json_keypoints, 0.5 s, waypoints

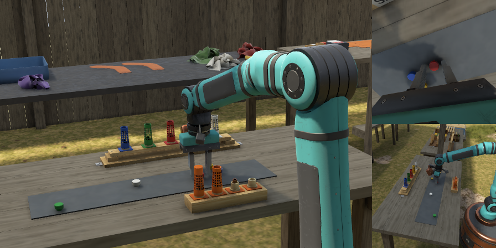R 642 114 27, 0 0 -100, 0 100 0, 37. Camera -786 497 634, 93 -22 -30, -24 -97 -3
{"arm": {"points": [642.1, 114.7, 146.9, 642.3, 85.7, 27.0, 642.1, 143.0, 26.9]}}

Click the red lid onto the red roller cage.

{"arm": {"points": [642.1, 114.3, 145.9, 642.1, 104.8, 25.8, 642.0, 125.1, 26.0]}}
